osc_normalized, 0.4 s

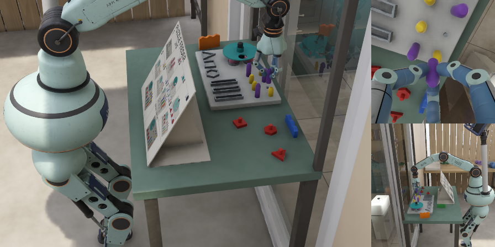R 635 -9 115, 0 0 -100, 99 -17 0, 13, tips 0 -15 146, 12 7 146, -13 7 146. Base. Camera 219 -1295 978, 7 77 -63, 99 -12 -3

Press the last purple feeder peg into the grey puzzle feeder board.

[0.059, 0.219, -0.181, 0.000, 0.005, 0.067, 0.99, 0.000, 0.000, 0.000, 0.000, 0.000, 0.000, 0.000, 0.000, 0.000, 0.000, 0.000, 0.000]
